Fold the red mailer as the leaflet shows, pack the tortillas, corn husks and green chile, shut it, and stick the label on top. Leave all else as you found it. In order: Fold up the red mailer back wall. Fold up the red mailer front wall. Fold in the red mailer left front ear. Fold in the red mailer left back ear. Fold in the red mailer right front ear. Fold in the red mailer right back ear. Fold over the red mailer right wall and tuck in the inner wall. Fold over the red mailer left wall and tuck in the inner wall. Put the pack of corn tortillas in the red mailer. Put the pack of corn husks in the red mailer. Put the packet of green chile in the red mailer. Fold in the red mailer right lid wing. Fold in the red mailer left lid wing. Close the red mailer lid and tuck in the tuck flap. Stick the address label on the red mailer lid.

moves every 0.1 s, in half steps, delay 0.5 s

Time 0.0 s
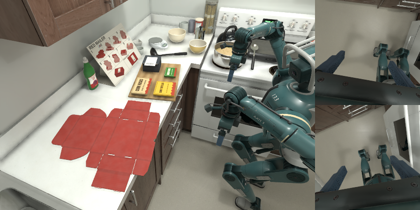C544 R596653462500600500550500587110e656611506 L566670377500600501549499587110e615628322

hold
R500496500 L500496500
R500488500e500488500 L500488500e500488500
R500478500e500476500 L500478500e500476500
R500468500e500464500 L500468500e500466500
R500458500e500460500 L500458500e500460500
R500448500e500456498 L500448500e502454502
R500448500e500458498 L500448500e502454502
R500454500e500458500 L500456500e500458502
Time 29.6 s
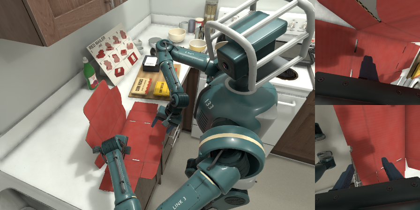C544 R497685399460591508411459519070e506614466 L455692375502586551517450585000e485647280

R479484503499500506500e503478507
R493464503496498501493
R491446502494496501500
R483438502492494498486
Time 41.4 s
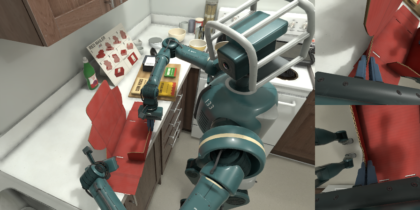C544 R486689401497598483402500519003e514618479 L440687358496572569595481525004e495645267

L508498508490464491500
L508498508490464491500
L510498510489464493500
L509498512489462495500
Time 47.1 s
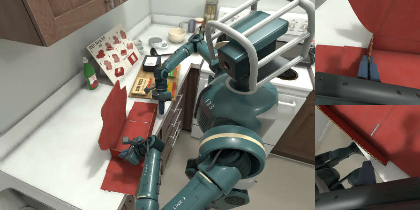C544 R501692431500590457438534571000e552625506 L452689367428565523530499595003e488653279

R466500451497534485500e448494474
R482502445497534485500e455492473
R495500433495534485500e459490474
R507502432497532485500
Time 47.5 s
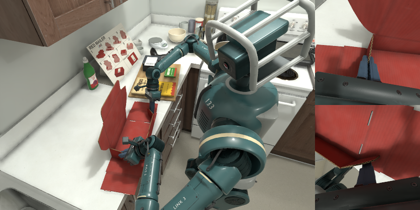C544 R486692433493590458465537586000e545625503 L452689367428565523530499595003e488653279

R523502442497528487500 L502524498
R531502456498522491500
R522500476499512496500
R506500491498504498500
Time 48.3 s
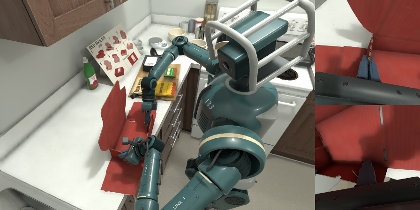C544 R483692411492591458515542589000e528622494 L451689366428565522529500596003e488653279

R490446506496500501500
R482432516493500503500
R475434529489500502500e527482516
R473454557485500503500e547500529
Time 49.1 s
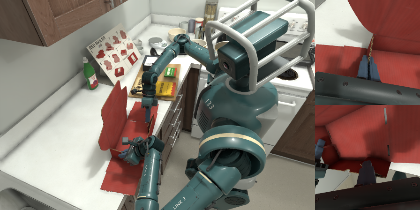C544 R482682412491589455516545588000e531620495 L452689366428565523530499595003e488653279

R454498594478500505500
R430502574474500504500
R408506553474500504500
R396514536476500505500e421528460
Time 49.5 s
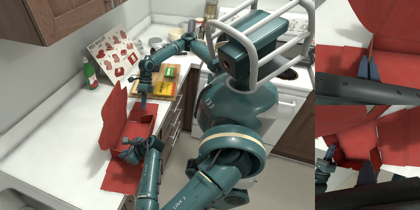C544 R477675427490583445516556581000e542621502 L452689366428565523530500595003e488653279

R396522524480500506500
R413538495487500503500
R434556465
R460560442500502502500
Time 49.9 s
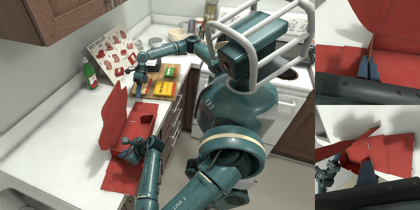C544 R467674447487572432514569571000e546627503 L452689366428565523530500595003e488653279

R486556437503504503500
R524536456507510506500
R556518478510514509500e573486560
R574510488514518511500e588474565
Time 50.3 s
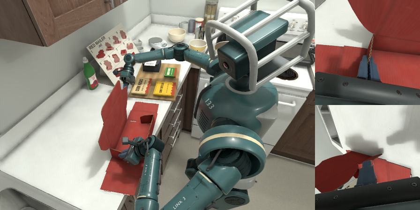C544 R447679452486560422511580559000e529634493 L452689366428565523530500595003e488653279

R575512486517522514500e590466557
R566516478523524515500e569462540
R554518469527520514500e534454520
R537514455528514511500e495438503
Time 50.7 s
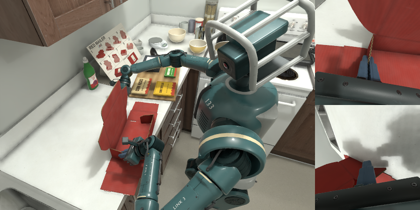C544 R442689441484561422511580560000e527640491 L452689366428565523530500595003e488653279

R518512449527510508500e464444486
R507512444527508506500
R489510438528508502500
R473508430530506503500
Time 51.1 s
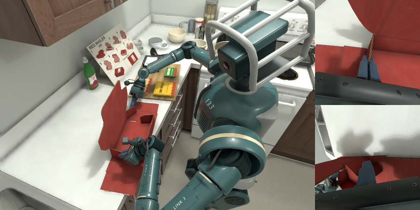C544 R459692438464568436514572568000e544633502 L452689366428565523530500595003e488653279

R456504441524504501500
R448502459515502499500e436494449
R459500481e462490467
R481500492
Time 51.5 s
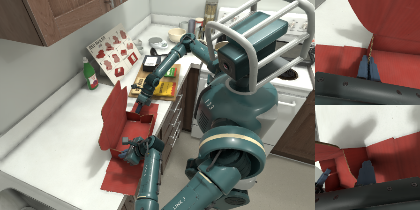C544 R464694428453576455515557581000e539622500 L452690366428565523530500595003e488653279

hold
hold
hold
hold
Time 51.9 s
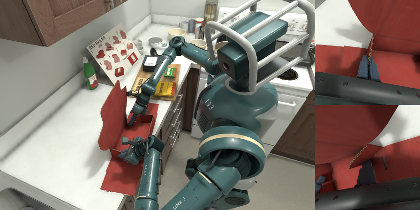C544 R458695416451582469517544588000e523621489 L451689366428565523530499595003e488653279

R496502501
hold
hold
R498502500
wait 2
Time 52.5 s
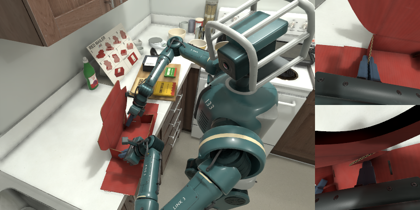C544 R455695415452582470517543589000e521621488 L451689366428566523530499596003e488653279

R510456502496500501500
R523412509491500502500
R534404530485500501500e567460548
R541426552480498499500e590470557
R544454576476496499500e611498564
R547480591476496499500e622524560
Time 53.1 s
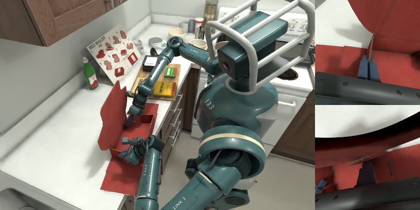C544 R454695415452582470517543589000e521621488 L451689366428566523530499596003e488653279

R550494597476494497500
R548498595476494497500
R541508583478494497500
R531516573484494496500 L503524497499502496500
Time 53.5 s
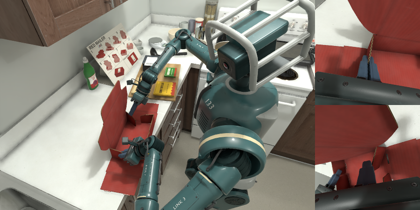C544 R461678421451578461516552584000e535613497 L451689366428565523530499595003e488653279

R524500577496492491500 L503524495508502494500
R519482586505490487500 L504524493518500492500
R513500577507488485500 L504524493525500491500
R508532557505488487500 L504526493525502491500
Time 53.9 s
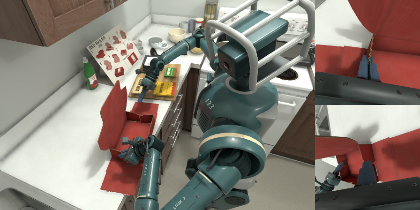C544 R472675440454571446514565574000e560620508 L451689366428566523530499596003e488653279

R500554518500490490500 L503524495516502491500
R493556484493494496500e471508500 L505524497508500494500
R489544450490498500500e470506497
R484528433492500500500e470508495
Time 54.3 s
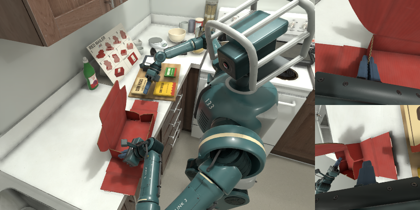C544 R478674457461570440514568571000e571623509 L451690366429565528530492595003e490653276

R485512423494500501500e466502496 L506524501499502496500
R485498414491500502500 L505524503499502496500
R483480420493502503500 L504526501497502495500
R484464435497506505510 L505524505493502496500
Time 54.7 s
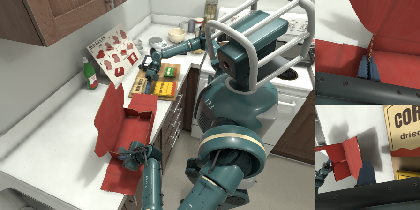C544 R479682463470573438514567573000e567625509 L451690365431562536530479593003e495652270

R489468459501514513500 L505522507484502498500
R490484463506520518523 L504522509478502499500
R491492475509518516500 L505522507480502499500
R489492483509512512518 L505522505484500498500
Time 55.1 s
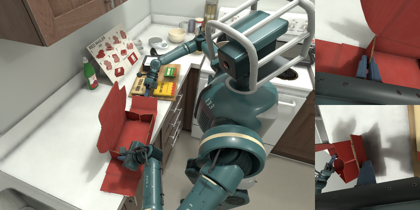C544 R476686448469568433513573568000e561625508 L451690364430562535529479593006e495652270

R490490490510510509500 L503522505488500499500
R490482491511510507519 L503522505488502497500
R489470493515508507500e491466496 L502522502488502497500
R491464496515506507500e491466494 L502520502488500497500
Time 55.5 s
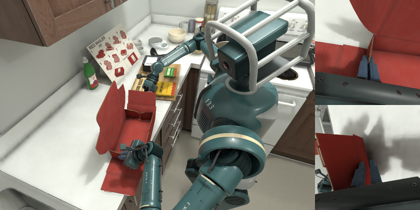C544 R474681438459566437514573567018e559623508 L451690365429564530530489595003e492653274

R494478499509506504500
R496494499
hold
hold
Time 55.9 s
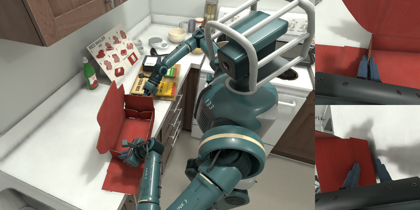C544 R472678435449567446514568572045e558619507 L452690366428565526530496595005e490654277

R485502501500494500500
R474502496502488500500
R474502471508494502500
R481506447516502504500
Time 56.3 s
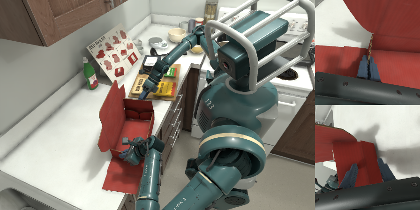C544 R471673434444569454515563576051e557614506 L452690367428566523530498596003e489654279

R485518441511506505500
R486534452507506506500
R492546472514504503500
R495550487524502501500
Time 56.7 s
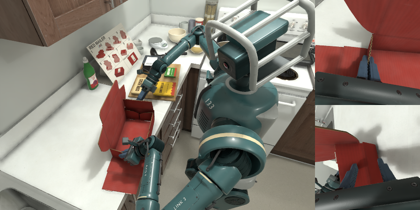C544 R469673434446569451511563577051e554614506 L452690367428566523529499596003e489654279

R497540495533502499500e453498473
R500532498538500496491
R500526500538500494500
R500524502539500492488
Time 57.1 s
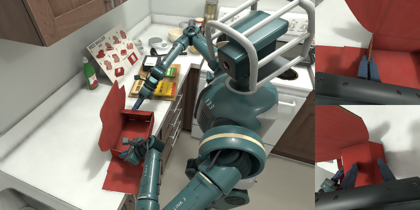C544 R465677424443571459512557581051e542613501 L452690367428566523529499596003e489654279

R500522500539500492500
R500522500537498492494
R500530500530498493500e454488451
R498540498522500493497
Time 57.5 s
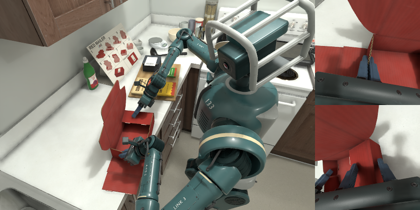C544 R465683422441577475512538592049e533613496 L452690367428566523530499596003e488654279

R500540500
R502536502503498497494 L500520498
R503524507
R502516509499498496490
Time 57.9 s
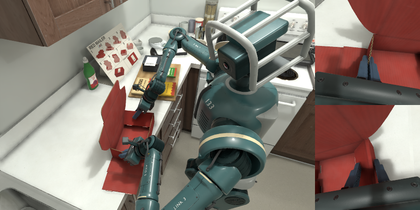C544 R465685423444583499514511598033e523609487 L452690367428566523530500595003e488654279

R502510509499500496490
R500508500498498498491
R500506500500498498492
R499506494498498498495
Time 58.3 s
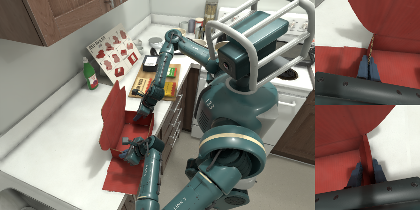C544 R465691424445583508514500599026e518609482 L452690366428566523530500595003e489654279

R499506494498498498495
hold
hold
hold
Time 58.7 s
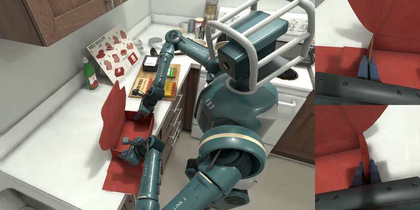C544 R465692426445583508514500599010e519610483 L452690366428566523530500595003e489654279

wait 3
R499506494497496497508 L500512498
R499508494 L500506498
R501514494 L500504500
R501520496
R503528497
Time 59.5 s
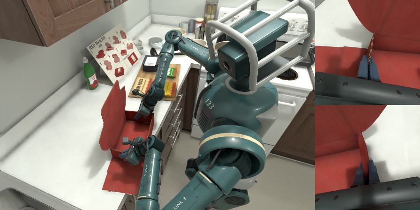C544 R465692426446583509515499599009e518610483 L452690366428566523530500596003e489654279

R503534497
R503534497498496498508 L500506502
R503534497
R503536497
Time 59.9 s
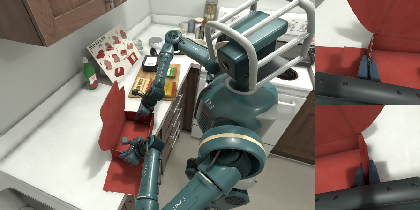C544 R465692426445583508515500599009e518610483 L452690366429567522529500596003e488654279

R503538497e493518494
R501536496 Le498494500
hold
R500534498
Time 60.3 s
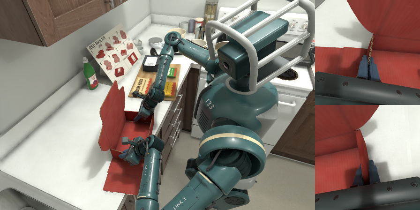C544 R465695426445583509515499599010e518612483 L452690366429567522529500596003e488654279

hold
R500524498
R500516498
R500514498
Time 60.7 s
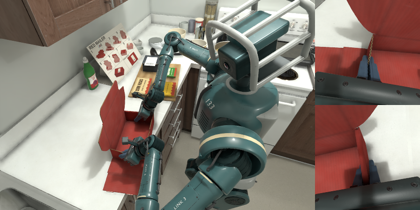C544 R465696426446584509515499599010e517612482 L452690366429567522529500596003e488653279

hold
hold
L498498502498502500510
L499492504498500500519
L502490509501494496500
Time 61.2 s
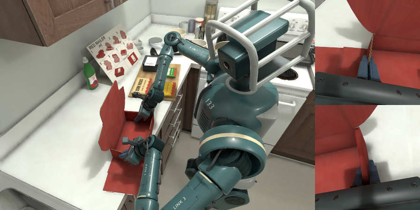C544 R465696426447584509515499599010e517612482 L452690366429567522529500596003e488653279

L505494513504484493500
L506498518504480493500
L508500520504480491514
L506506528510488484500
R502512502500502502500 L502510535515498477511
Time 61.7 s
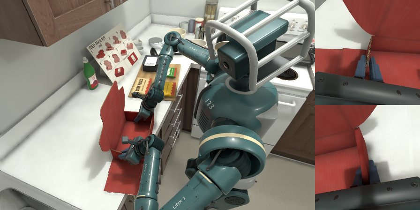C544 R465696425447584507513500599010e517612482 L452689366429567521529501596015e488653280

L500514537521502472500
L496514536525504471500
L490514537525506471500e504502493
L484514535525508473500e502498492
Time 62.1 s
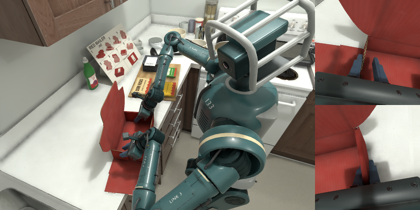C544 R465696425447584507513500599010e517612482 L454688370430570514516496599031e484656287

L476512535522508474500
L470510532519508480500
L479506520511506488500
L490502506
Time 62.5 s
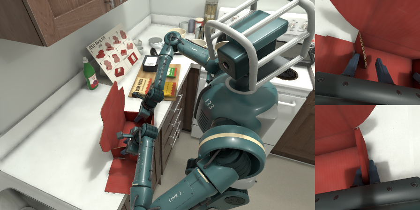C544 R465696425447584507513500599010e518612482 L454690376442579522514482597042e484657289

hold
hold
hold
hold
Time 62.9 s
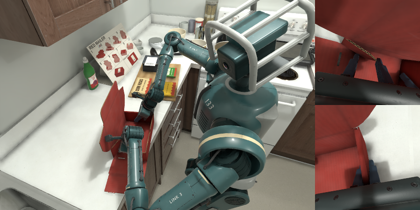C544 R465696425447585507513500599010e518612483 L449692384462583541513461591042e484657289

hold
L498502500
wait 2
R500512502500500502490 L507462495506498499500
L517422487511498498500
L523410472513498497500
L522426458516500493500
L517456434518502492500e544466414
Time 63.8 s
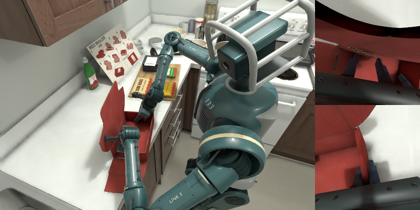C544 R465696425447585507514500599010e518612482 L448692385463583542514460591042e484657289

L513486415518504492460
L511500404516504491460
L510504404516504491463
L509504406517504489500
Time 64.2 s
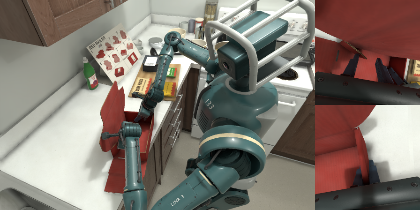C544 R465696425447585507514500599009e518612483 L452680382464580547512454588042e485653285

L511506408517506489500
L509514416516506491500
L507518424512506491500
R501512504491502504500 L498500420502508490500
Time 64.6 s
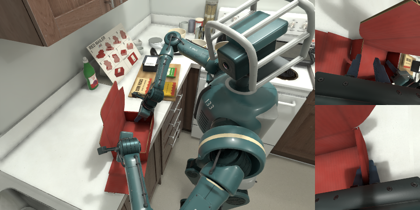C544 R465696425447585507513500599009e518612483 L455674365469575558511442581028e498646265

R501512504478502505500 L489482411492510490500
R501512504472502506500 L489500424488512489500
R501512504472502506500 L492530445491512488500
R500512502480502506500 L498552483498510489500
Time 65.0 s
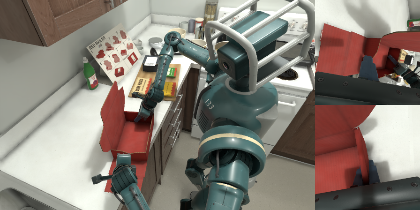C544 R465696425447585507513500599009e518612483 L457674348475570567510433574000e517633250

R500512502491502504500 L502556519506506493500
L507546551509502496500
L509528568509500498500
L511512578508500500500
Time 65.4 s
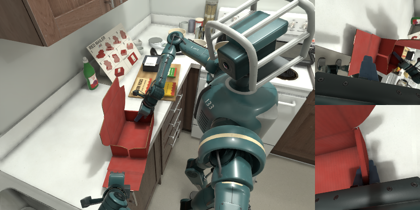C544 R465696425446584496513513598009e523614488 L456674328485572567510433574000e524625246

L511498578508500500500
R500512500502502502500 L509478570508496502500
R500512500508502502500 L506464557505494505510
R500512498514500501500e476498478 L505472548501488513500
